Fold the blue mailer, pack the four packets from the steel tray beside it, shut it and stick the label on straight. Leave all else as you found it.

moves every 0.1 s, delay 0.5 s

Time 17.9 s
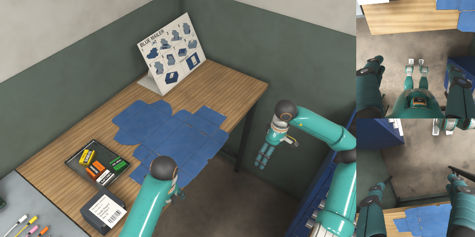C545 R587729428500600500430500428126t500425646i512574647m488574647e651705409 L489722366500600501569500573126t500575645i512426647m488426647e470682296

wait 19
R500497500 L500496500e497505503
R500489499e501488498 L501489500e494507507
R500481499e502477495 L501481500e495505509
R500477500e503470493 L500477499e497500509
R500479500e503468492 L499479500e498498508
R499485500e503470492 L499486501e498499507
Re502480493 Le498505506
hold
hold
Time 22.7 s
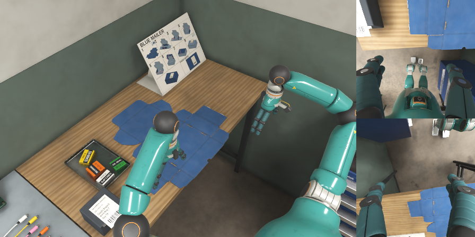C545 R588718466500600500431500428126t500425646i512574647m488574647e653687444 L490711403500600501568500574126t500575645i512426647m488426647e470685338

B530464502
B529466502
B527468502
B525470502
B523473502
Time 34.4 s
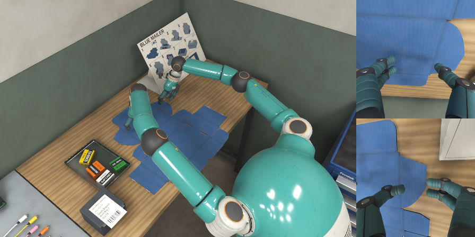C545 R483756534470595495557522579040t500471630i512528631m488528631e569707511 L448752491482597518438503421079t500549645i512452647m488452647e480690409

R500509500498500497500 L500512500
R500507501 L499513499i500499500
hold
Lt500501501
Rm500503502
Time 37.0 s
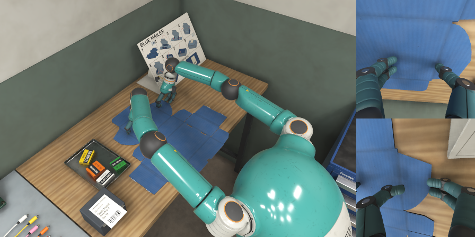C545 R481759532479597490559521578042t500471630i512527630m488534633e557709502 L448757491482596519438504421080t500550645i512454647m488452647e478693409

R485485482504499509500m500481493
R486488484501499505500m500481494 Li500489501
R490492490m500482495 Lt500496501
R505499509499500502500m500496501 Li500489500
R520505528498500502500m500507504
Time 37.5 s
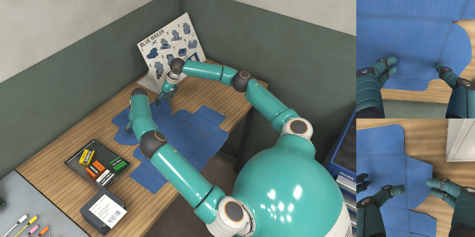C545 R479753531466594501556519580043t500471630i512527630m488536633e570706511 L447757491481596519439504421080t500550645i512454646m488452647e478693409

R522520530494498501500m500510504 L502514502
R514532519489497501500 Li500490500
R501530502490496504500m500504501 Lt500498500
R490517489494496509500e508514505
R490506487498497509500e507505505
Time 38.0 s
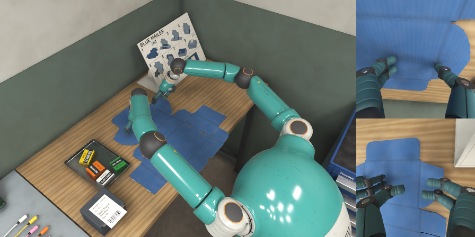C545 R476746527458590505554521582034t500471630i512527631m488518626e573703513 L447757491481596519439504421079t500548646i512452647m488452647e478692409

R495502494499499504500
hold
hold
Li500492500
hold
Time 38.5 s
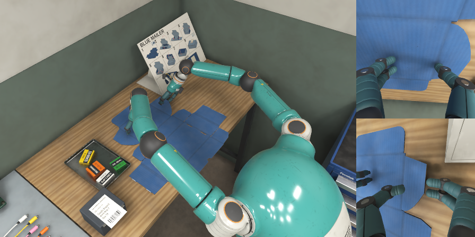C545 R481757532451587491547535581040t500471630i512529631m488527630e580712517 L447757491481596519439504421080t500549646i512451647m488452647e478692409

Lt500499500
R498502502i500498499
Li500493500
hold
R499502501
Ri500499500
R497499499t500505500i500500501m500495500 Li500493500
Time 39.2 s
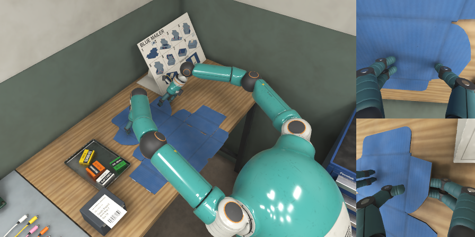C545 R480757531448585490545537581040t500471630i512529631m488527630e582712518 L447757491481596519439504421080t500549645i512451647m488452647e478692409

R491492494499499501500
R485486489499499500500m500495500
R482486484503501496500t500503500i500500499m500496500 Lt500498501i500493500
R481489481508503492500i500499499m500500501
R480495479509504491500t500502500m500499500 Lt500497501i500493500
R486499486506504494500t500500499i500497499m500497499
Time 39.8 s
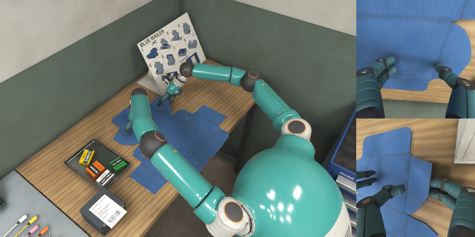C545 R478756530448585489545538581035t500474630i512529631m488525630e580712517 L447757491481596519439504421081t500550645i512451646m488452647e478692409

R500502503499500500500t500506496i500492497m500491496
R513505518493497505500t500512493i500487495m500484493
R518510524491496508500t500514491i500486494m500484492 Li500494500
R514511519493496508500t500508495i500492497m500490495 L503507500
R506508511495499505500t500491506i500503505m500507505 L508491496501500501500i500494501e499484492
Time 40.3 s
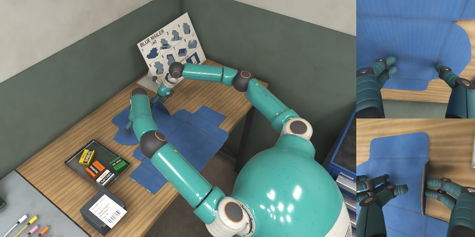C545 R471751521456590499551526582032t500477630i512528631m488525632e570707511 L447757491481596519439503421081t500550646i512451646m488452647e478693409

R501504504495502502500i500506506m500511507 L517479491502500502500t500497500e499470482
R501501500496502501500m500510505 L528480484504499504500t500500499i500502501e498463475
R501501500497502501500m500504501 L539493478504499504500t500502500i500506500e500464473
R500502501496503500500e500499500 L545501476504500504500t500502500e499472475
R500503502496503500500 L548503475504500505500e498479477
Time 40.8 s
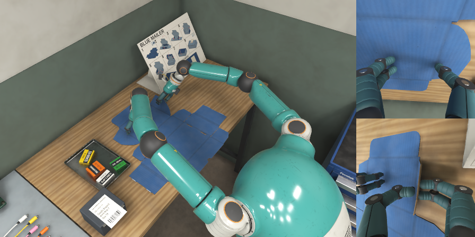C545 R476755529448584487544540581007t500489623i512515626m488511625e578713516 L449756491481596519439503421081t500548646i512447646m488452647e478690408

R499501501496502500500 L549502475505500505500i500502500e497487482
R500502500496502500500 L549502475505500504500e496494487
R500502501496502501500 L548503475505499504500e500494493
R500502501496502501500 L548502476505499505500e503495499
R500503501496502500500 L549502476504500505500e503501506
